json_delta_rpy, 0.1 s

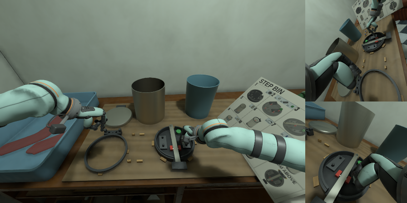R 535 11 883, -9 34 -94, 97 25 0, 0, tips 20 39 69, 14 42 105, 5 37 63. L 421 299 1015, 0 0 -100, -87 50 0, 0, tips 18 -37 67, 14 -41 105, 5 -36 62. Base. Camera 182 25 1333, 79 24 -56, 26 -96 -5

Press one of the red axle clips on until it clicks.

{"right": {"position": {"x": 0.1, "y": 0.6, "z": -1.7}, "rotation": {"roll": -3.3, "pitch": -0.9, "yaw": 0.0}, "thumb": {"thumb_x": -0.9, "thumb_y": -1.1, "thumb_z": -0.8}}}
